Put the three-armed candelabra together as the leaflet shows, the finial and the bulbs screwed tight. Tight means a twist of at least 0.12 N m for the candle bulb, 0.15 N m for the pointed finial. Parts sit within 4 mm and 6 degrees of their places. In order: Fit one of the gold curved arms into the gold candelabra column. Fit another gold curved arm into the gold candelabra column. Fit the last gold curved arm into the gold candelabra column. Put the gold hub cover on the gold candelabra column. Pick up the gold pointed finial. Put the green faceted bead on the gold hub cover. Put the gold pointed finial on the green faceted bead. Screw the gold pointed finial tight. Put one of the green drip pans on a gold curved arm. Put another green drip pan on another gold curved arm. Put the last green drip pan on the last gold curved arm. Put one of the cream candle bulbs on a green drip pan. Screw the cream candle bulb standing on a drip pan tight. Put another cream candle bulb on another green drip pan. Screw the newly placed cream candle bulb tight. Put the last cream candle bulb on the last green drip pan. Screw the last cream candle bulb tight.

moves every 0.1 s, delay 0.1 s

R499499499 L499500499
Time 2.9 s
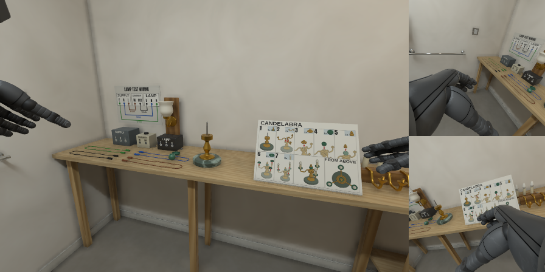C514 R584528328427552545551497586080t513490603i518589604m503590605r489590602l476588586e632554235 L436509321533563570591499459081t513510603i518411604m503411605r489410602l476412586e401505222 E504514

R499498499 L499498499
R499495499e500496500 L499496499e500496500
R499491499e500492500 L500491498e500492500
R500486498e500487499 L500487498e500486500
R500482498e500482499 L500482498e500482500
R500477499e500478500 L499477499e500477500
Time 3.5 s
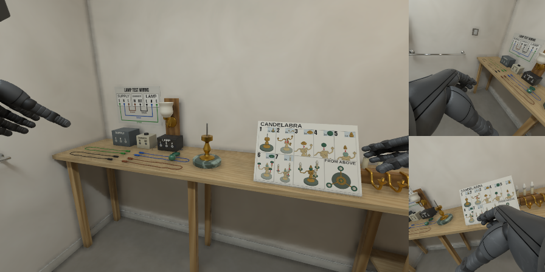C514 R584528328427552545551497586080t513490603i518589604m503590605r489590602l476588586e632553236 L436509321533563570591499459081t513510603i518411604m503411605r489410602l476412586e401504222 E504514

R499472499e500474501 L499472499e500474500
R499468499e500471503 L499468499e501471500
R499465499e499469503 L499465499e502470501
R499467499e500470502 L499468499e501471500
R500470499e500471501 L499470499e500472500
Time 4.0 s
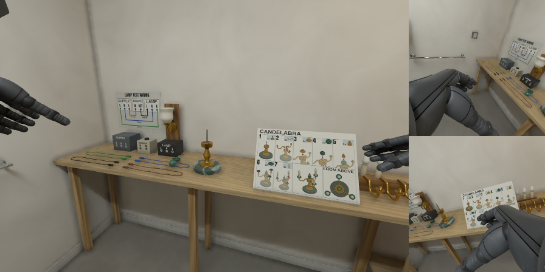C514 R584527327427552545551498586080t513490603i518589604m503590605r489590602l476588586e632554236 L436508321533563570591499459081t513510603i518411604m503411605r489410602l476412586e401504222 E504514

R500472499e500472500 L499472499e500472500
R500472499e500472500 L500472499e500472500
R499471499e500472500 L500472499e500472500
R499472499e500472500 L500473499e500472500
R499471499e500472500 L499472499e500472500
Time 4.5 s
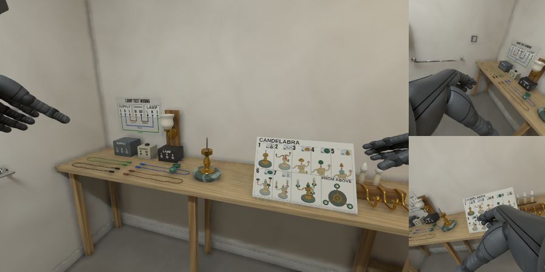C514 R584527327427552545551497586080t513490603i518589604m503590605r489590602l476588586e632552236 L436507321533563570591499459081t513510603i518411604m503411605r489410602l476412586e402503222 E504514

R499472499e500473500 L499472499e500472500
R500471499e500472500 L499471498e500472500
R500472499e500472500 L499472498e500472500
R499470499e500472500 L499470499e500472500
R499471498e500472500 L499471499e500472500
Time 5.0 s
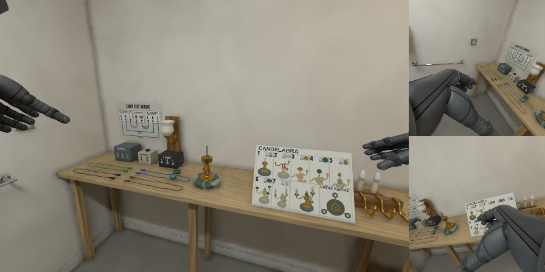C514 R584527328427552545551497586080t513490603i518589604m503590605r489590602l476588586e632554236 L436507321533563570591499459081t513510603i518411604m503411605r489410602l476412586e402504222 E504514

R499471499e500472500 L499472499e500472500
R499473499e500473499 L499473499e499472500
R499471499e500472500 L499472498e499472500
R499470498e500471500 L499470498e500471500
R500470498e500471500 L500471498e500471500
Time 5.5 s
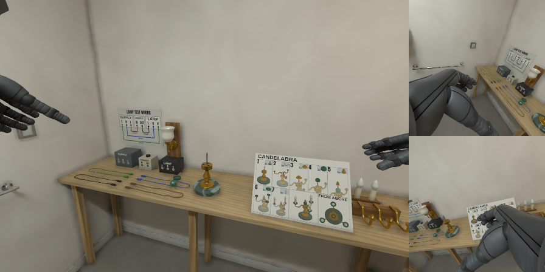C514 R584527328427552545551498586080t513490603i518589604m503590605r489590602l476588586e632554236 L436507321533563570591499459081t513510603i518411604m503411605r489410602l476412586e401504222 E504514

R500471498e500471499 L500471499e500471500
R500471499e500472500 L500471499e500471500
R499471499e500471500 L499471499e500471500
R499470499e500471501 L499470499e500471500
R499470499e500471500 L499471499e500472500
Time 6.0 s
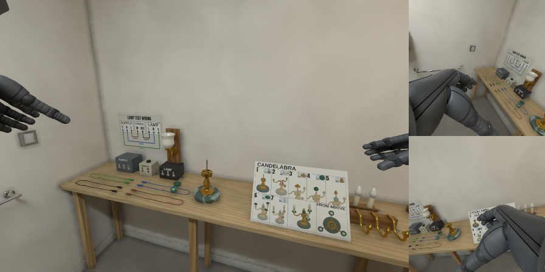C514 R584527328427552545551498586080t513490603i518589604m503590605r489590602l476588586e632554236 L436507321533563570591499459081t513510603i518411604m503411605r489410602l476412586e402504222 E504514

R499471498e500472500 L499473498e500473500
R499472498e500473500 L499473498e500473500
R499472499e500473500 L499472498e500473500
R499472499e500473500 L499472499e500473500
R499473499e500473500 L499473499e500473500
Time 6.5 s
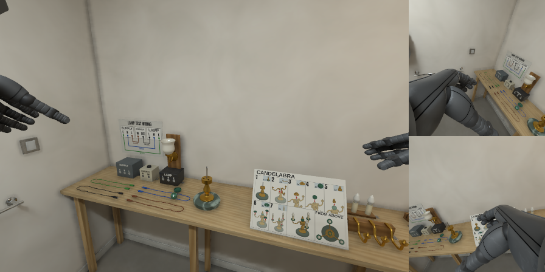C514 R584527327427552545551497586080t513490603i518589604m503590605r489590602l476588586e632554236 L436507321533563570591499459081t513510603i518411604m503411605r489410602l476412586e402504222 E504514

R499474499e500474499 L499474499e499473500
R499476498e501474498 L499476498e499473500
R500478498e501475496 L499479498e498475500
R500483498e501480497 L499483498e499480500
R499488499e500487499 L500488499e499486500
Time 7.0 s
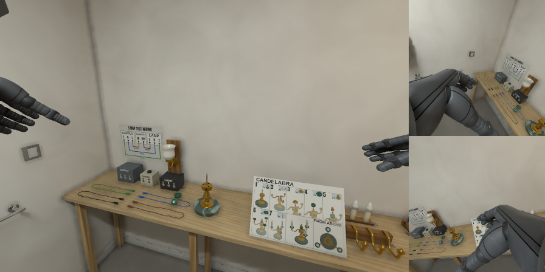C514 R584528327427552545551497586080t513490603i518589604m503590605r489590602l476588586e632554236 L436508321533563570591499459081t513510603i518411604m503411605r489410602l476412586e401505222 E504514

R499493499 L500493499
hold
hold
hold
hold
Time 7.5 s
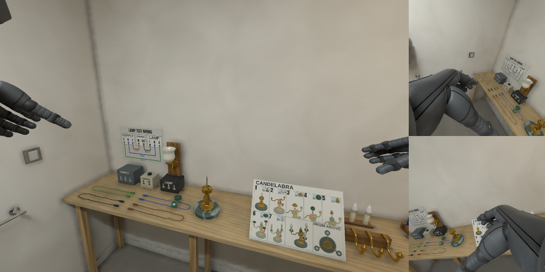C514 R584528328427552545551497586080t513490603i518589604m503590605r489590602l476588586e632554235 L436509321533563570591499459081t513510603i518411604m503411605r489410602l476412586e401505222 E504514

E491506
E468523
E436546
E409564
E400571
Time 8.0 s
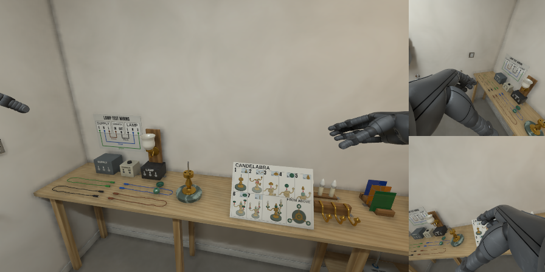C521 R567526339421552533537497593080t513490603i518589604m503590605r489590602l476588586e629552256 L422506310521563575596499473081t513510603i518411604m503411605r489410602l476412586e403502206 E495521

E413562
E443541
hold
hold
hold
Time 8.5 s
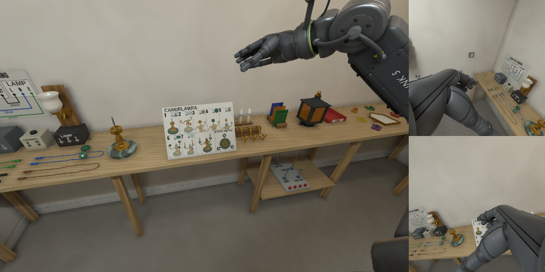C535 R523519357415552503502497600080t513490603i518589604m503590605r489590602l476588586e610546300 L398500278493563577600499509081t513510603i518411604m503411605r489410602l476412586e416496174 E475535

hold
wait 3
Li499500500m500506500r500501500
Li498500500m500528495r500517501l501507503
Li496500500m501547477r501544490l503531505
Li496500500m502544463r502553464l506551489
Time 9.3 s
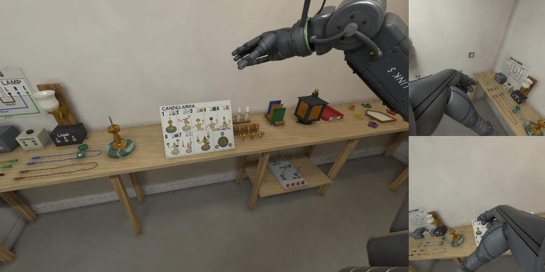C536 R522519357415552502501497600080t513490603i518589604m503590605r489590602l476588586e609545301 L397500277493563577600499510078t513510603i516411604m503428603r489420603l477417588e416496174 E474536

Lm502524466r502538456l505546465
Lm501508481l504524460
Lm500502493r501502487l501504475
Lm500501495l500500493
L499501498t500498501i500503501r500499496l500499497
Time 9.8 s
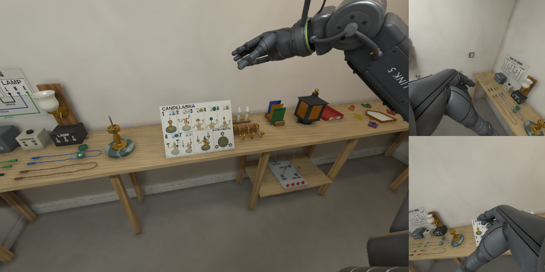C536 R522519357415552502501497600080t513490603i518589604m503590605r489590602l476588586e609545301 L397500277493563577600499510060t513511603i513412604m505464565r492467559l482468552e416496174 E474536

L497507497499502500500t500492501i500508499
L495515496498505500500t500490498i500512493
L491526495496508500500t500488494i500512489
L487537493494511500500i500510488
L482549492491515501500i500510492
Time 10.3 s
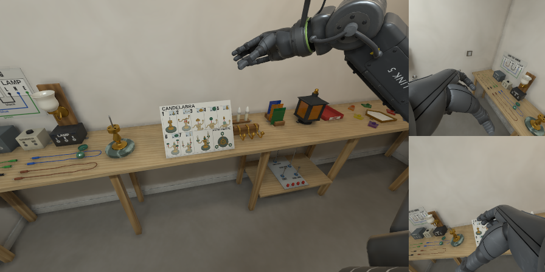C536 R522519357415552502501497600080t513490603i518589604m503590605r489590602l476588586e609545301 L395506276497565576600499504039t513497602i513428597m505464562r492466555l482467550e413499172 E474536

L480559491490518501500i501510496
L478566491489520502500t499505490i501509499
L478570491488521503500t499500488i501505500
L478573491487522504500t500493491i501504500e468566493
L479573492487522504500t500489494i500502500e483551490
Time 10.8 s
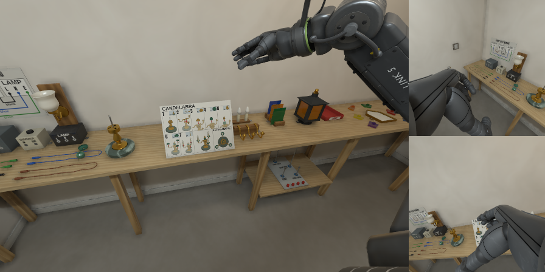C536 R522519357415552502501497600080t513490603i518589604m503590605r489590602l476588586e610545301 L387531273514575564598500479029t513493595i514440591m505464562r492466555l482467550e398519168 E474536

L481571493488521505500t501490497e497530487
L482567492489520505500t501495499
L484560492491517505500t500498500
L485551492492515505500t500498500
L488539494494511504500t500496500
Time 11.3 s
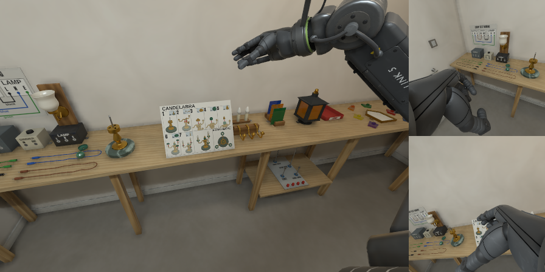C536 R522519357415552502501497600080t513490603i518589604m503590605r489590602l476588586e609545301 L380558270525585546588501452018t514483591i514442591m505464562r492466555l482467550e395533163 E474536

L491529495496508503500t500496499i501505499
L494517496497505502500t500498500i500501500
Lt500497499i500504499
L500502498t501500500i499498500
hold
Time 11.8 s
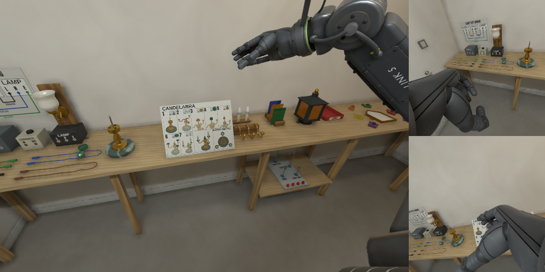C536 R522519357415552502501497600080t513490603i518589604m503590605r489590602l476588586e610545301 L377568268526588539582501443011t514478590i515445591m505464562r492466555l482467550e396533162 E474536

Lt500501501
hold
hold
hold
L501499498
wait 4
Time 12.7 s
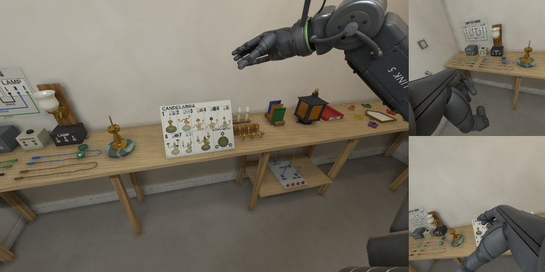C536 R522519357415552502501497600080t513490603i518589604m503590605r489590602l476588586e609545301 L377568268526588539582501443013t514479591i514442591m505464562r492466555l482467550e396533162 E474536

B503499498
B508497495
B514494491
B519491487
B525488483
